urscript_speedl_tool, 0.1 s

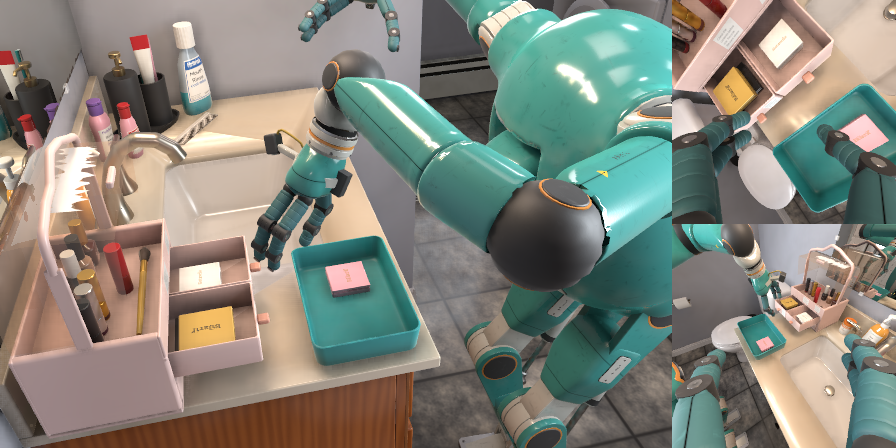R 6 329 964, -33 49 -81, -94 -9 33, 126, tips 0 -75 146, 12 74 147, -12 74 147. L -86 492 632, -40 91 -13, 48 32 82, 73, tips 0 46 145, 12 -44 147, -12 -44 147. Camera 642, -3 59 81, 100 5 0

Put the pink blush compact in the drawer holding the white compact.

speedl(in_tool([0.000, 0.000, 0.000, 0.00, 0.00, 0.00]), a=5) # right
rq_move(0) # right
set_thumb([0.000, 0.000, 0.000]) # right
set_index([0.000, 0.000, 0.000]) # right
set_middle([0.000, 0.000, 0.000]) # right
speedl(in_tool([-0.033, 0.154, -0.023, -0.29, 0.36, 0.84]), a=5) # left
rq_move(111) # left
set_thumb([0.000, 0.000, 0.000]) # left
set_index([0.000, 0.000, 0.000]) # left
set_middle([0.000, 0.000, 0.000]) # left
